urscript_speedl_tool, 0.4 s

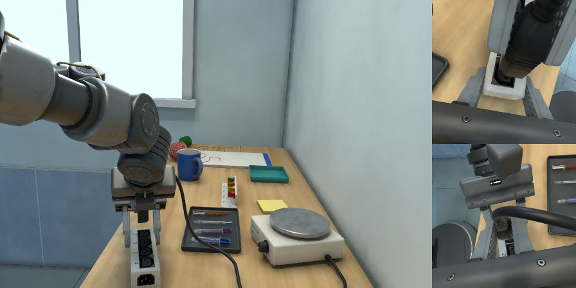R -139 293 667, -17 71 69, 97 0 24, 21. L -142 380 674, 17 70 -69, -97 0 -24, 50. Base. Camera 407, 1 24 97, 100 -4 0

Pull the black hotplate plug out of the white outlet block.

speedl(in_tool([0.012, 0.000, -0.012, 0.00, 0.00, 0.00]), a=5) # right
rq_move(252) # right
speedl(in_tool([0.000, 0.000, 0.000, 0.00, 0.00, 0.00]), a=5) # left
rq_move(162) # left
set_base([0.000, 0.000, 0.000])
